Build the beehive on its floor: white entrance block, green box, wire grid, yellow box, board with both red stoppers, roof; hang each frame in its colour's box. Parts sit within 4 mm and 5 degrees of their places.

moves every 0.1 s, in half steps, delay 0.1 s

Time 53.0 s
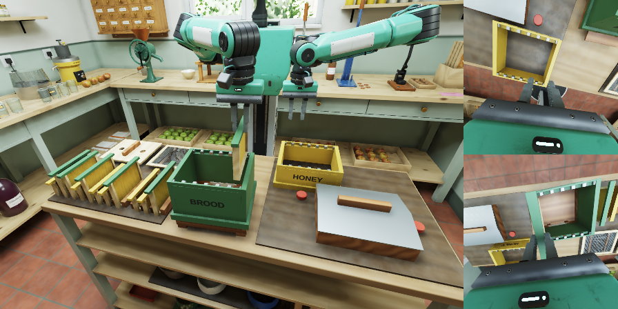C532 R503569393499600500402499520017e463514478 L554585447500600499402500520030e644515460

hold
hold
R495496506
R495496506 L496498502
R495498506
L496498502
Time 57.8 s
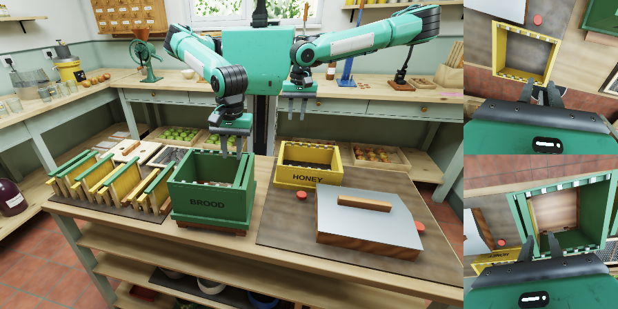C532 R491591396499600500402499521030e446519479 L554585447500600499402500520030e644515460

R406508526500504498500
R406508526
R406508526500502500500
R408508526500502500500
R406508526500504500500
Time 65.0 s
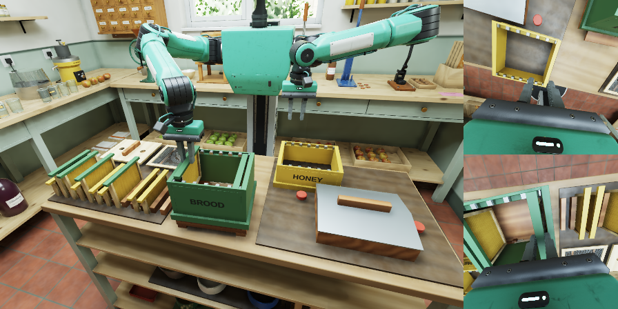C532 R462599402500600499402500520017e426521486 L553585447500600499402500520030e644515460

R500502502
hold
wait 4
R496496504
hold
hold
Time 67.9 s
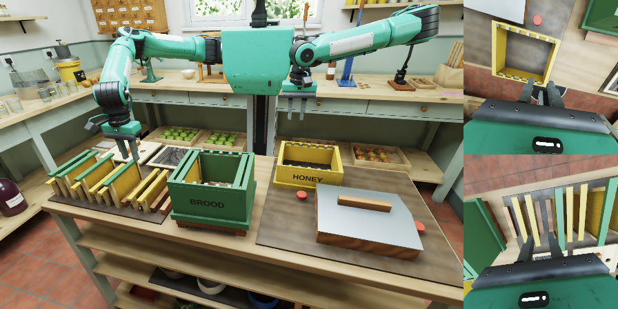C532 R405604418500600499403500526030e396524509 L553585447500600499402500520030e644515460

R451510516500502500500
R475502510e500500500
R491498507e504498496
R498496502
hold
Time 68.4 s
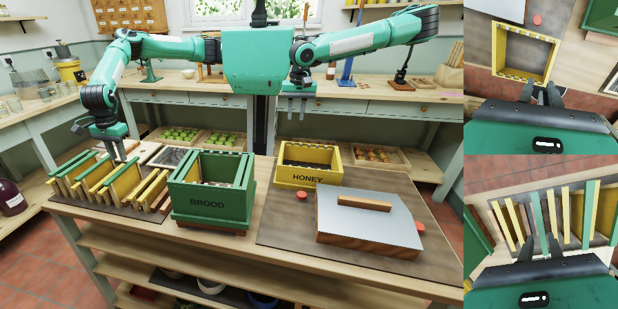C532 R398605420500600499404500527030e394525511 L553585447500600499402500520030e644515460

hold
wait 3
R504498502
hold
hold
hold
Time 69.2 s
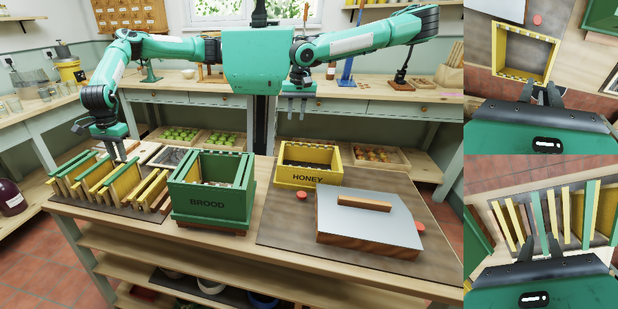C532 R398606420500600499404500527030e394525511 L553585447500600499402500520030e644515460

R500514502
R500530502
R500540502
R500544502
R500538502
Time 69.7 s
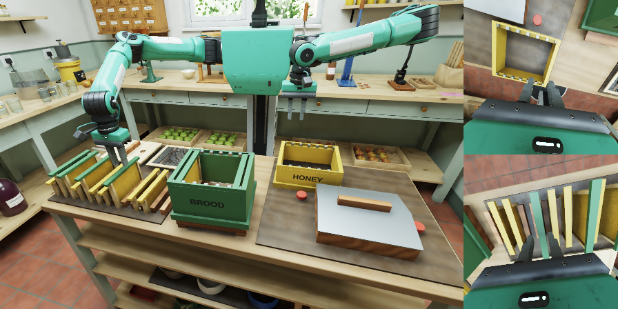C532 R398613420500600500404500527030e394529509 L553585447500600499402500520030e644515460

R500528502
R500512502
hold
hold
R500498504500500500470
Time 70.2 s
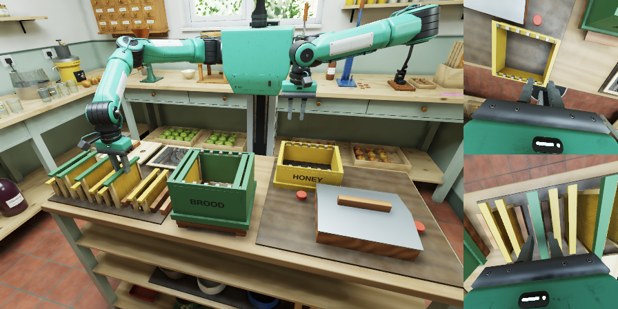C532 R398618420500600499404500527030e394531509 L553585447500600499402500520030e644515460

hold
hold
hold
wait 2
R502484502
R502464502
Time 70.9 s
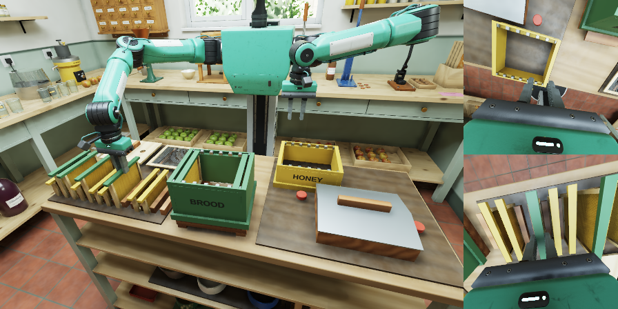C532 R398618420500600500404500527017e394531509 L553585447500600499402500520030e644515460

R502436502
R504414502
R518406498
R534408495e517456493
R557420487500498500500e527458484
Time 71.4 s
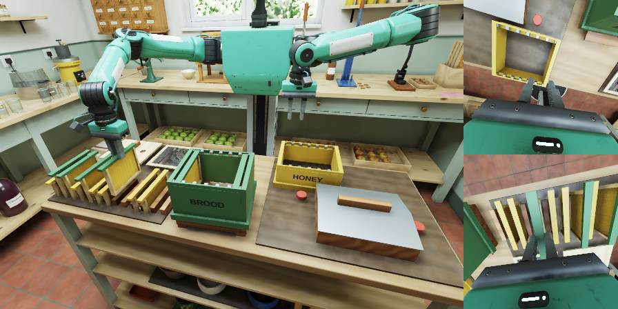C532 R400598419500600499404500527017e395520511 L553585447500600499402500520030e644515460

R573434482
R583448481
R587452481500498500500
R589454480
R591456478500498500500
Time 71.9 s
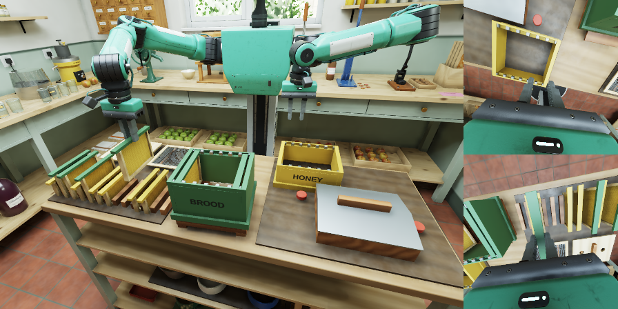C532 R421582414500600500403500525017e404512505 L553585447500600499402500520030e644515460

R591456478500498500500
R587456481500498500500e555480465
R583458481e555480467
R579464481500498500500
R581478481
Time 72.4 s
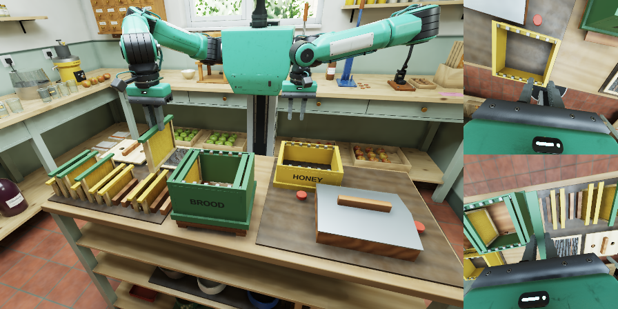C532 R446571408500600500403500524017e418506496 L553585447500600499402500520030e644515460

R587492481498498500500
R592498478
R594498478500498500500
R596498478
R594498478500498500500
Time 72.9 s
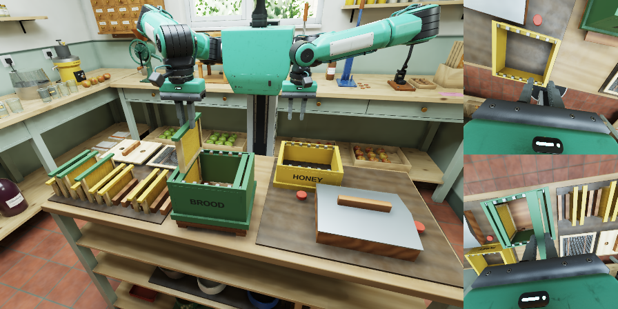C532 R471569401499600500402499522017e436508486 L553585447500600499402500520030e644515460

R592498478
R585498481498498498500
R559498487
R536498493498498500500
R516498499
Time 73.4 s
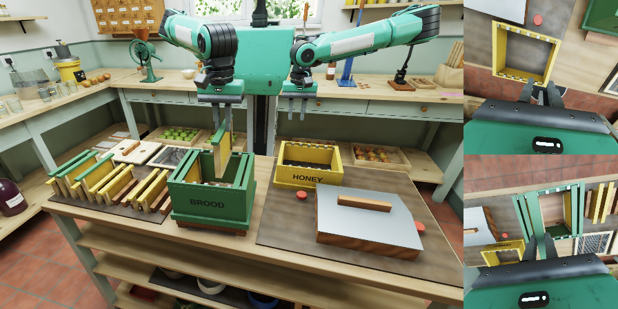C532 R493569395500600500402500520017e453511480 L554585447500600499402500520030e644515460

R504498502
hold
hold
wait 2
R497498506
hold
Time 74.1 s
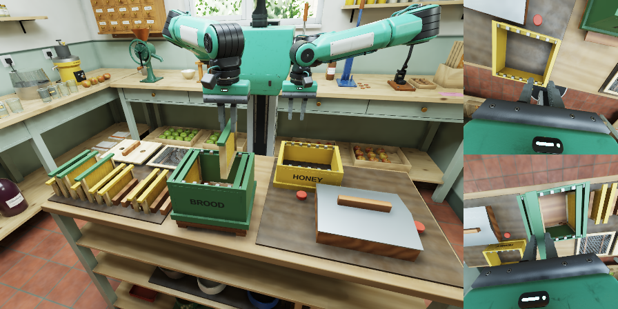C532 R494569395500600499402500520017e453511480 L553585447500600499402500520030e644515460

hold
hold
hold
R496510504
R496524504e505514494
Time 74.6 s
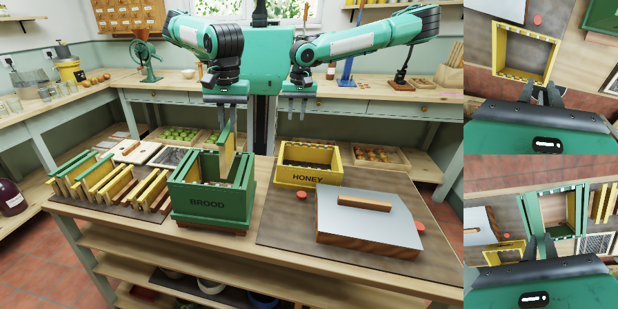C532 R494570395500600499402500520017e453512480 L553585447500600499402500520030e644515460

R498546504e503524492
R498566502e503532490
R498580502e501542488
R498580504
R498574504
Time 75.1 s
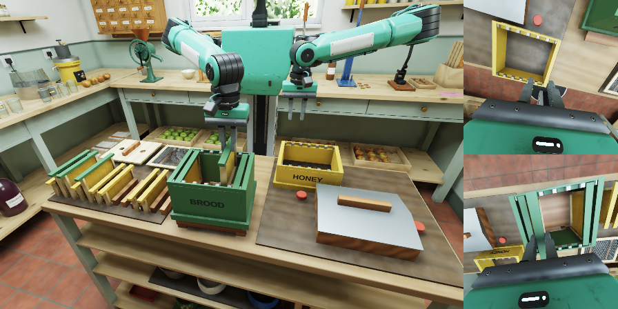C532 R494589395500600499402500520017e452519478 L553585447500600499402500520030e644515460

R498566504
R498548504
R498532504
R498518502
R498512504
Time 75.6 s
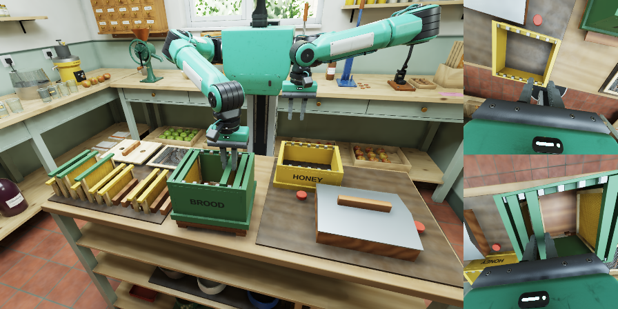C532 R494602395500600499402500520017e451526477 L553585447500600499402500520030e644515460

R498506504
R498502502
hold
hold
hold
R498498504500500500510
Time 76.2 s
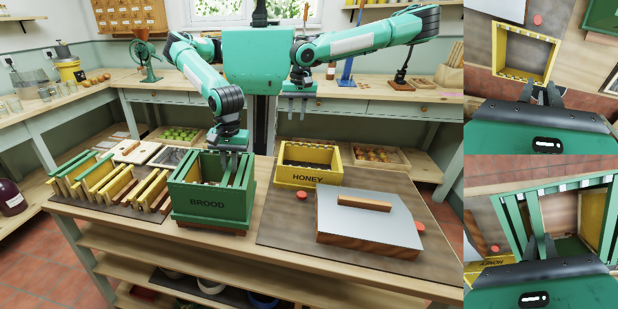C532 R494603395500600499402500520017e452527477 L553585447500600499402500520030e644515460

R498498504500500500504
hold
hold
R498490504
R498476504
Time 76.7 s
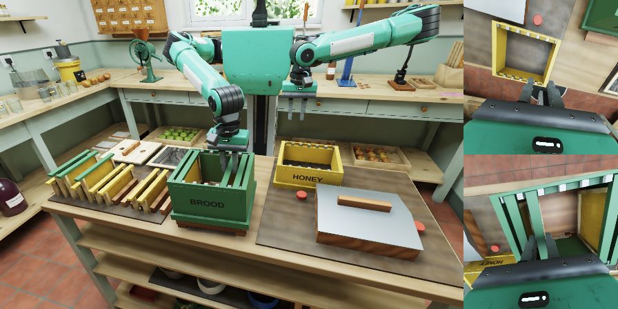C532 R494603395500600500402500520021e452527477 L553585447500600499402500520030e644515460

R492456505
R481434508
R457434514500500500509
R432456522500502500500
R412484527
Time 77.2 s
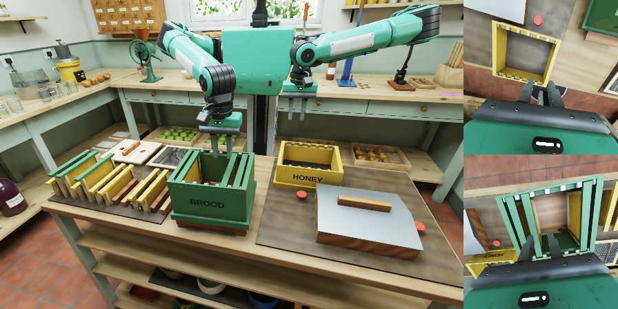C532 R485589397500600499402500520030e443518481 L554585447500600499402500520030e644515460

R404504528
R402512528500502500500e434494528
R402514528
R404512530
R402512530500502500500
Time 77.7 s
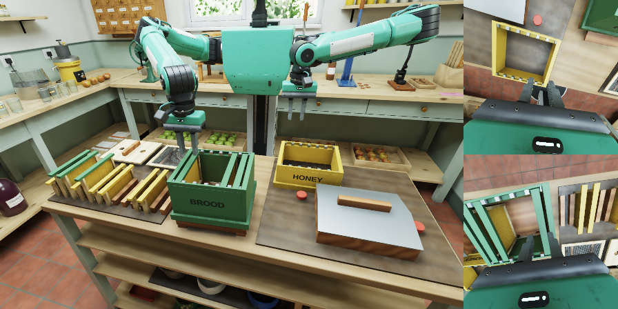C532 R458592405500600499402500521030e423516490 L553585447500600499402500520030e644515460

R402512528
R402514528
R402514528502502500500
R402514528
R402514528500502500500e460510529
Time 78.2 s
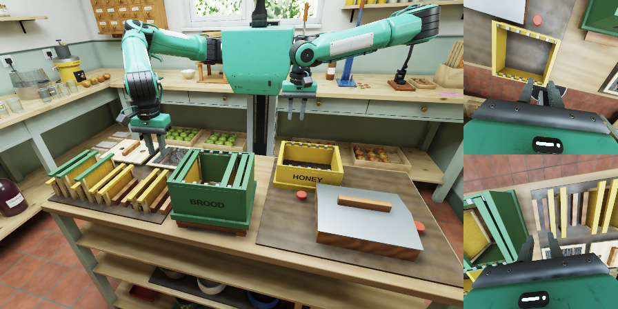C532 R431596412500600500403500523030e407518500 L553585447500600499402500520030e644515460

R402514530
R404510528500502500500
R402512528500502500500
R404514528500502500500
R404514530
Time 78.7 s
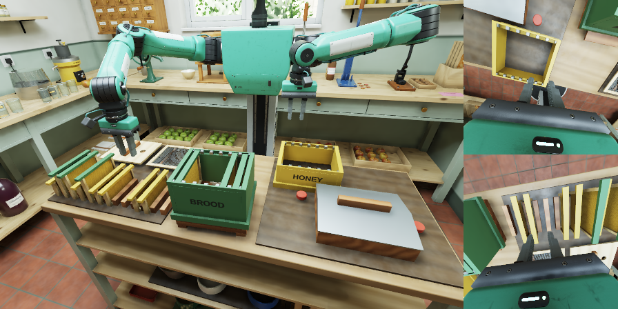C532 R403600419500600500403500525030e395522510 L553585447500600499402500520030e644515460

R404512528
R402512528498502500500
R406512528e483518513
R410512528500502502500
R427508520500502502500
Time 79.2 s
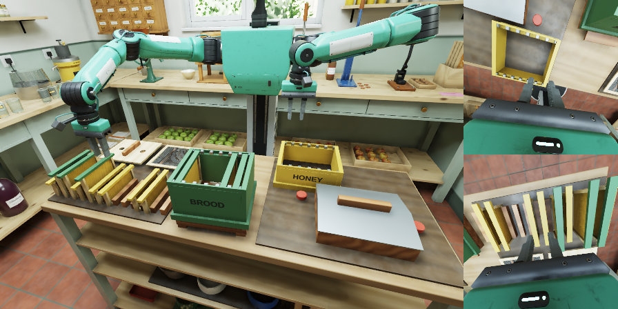C532 R377604426500600499404500526030e389526517 L553585447500600499402500520030e644515460

R451506516
R475502510
R490500505
R498498502
hold
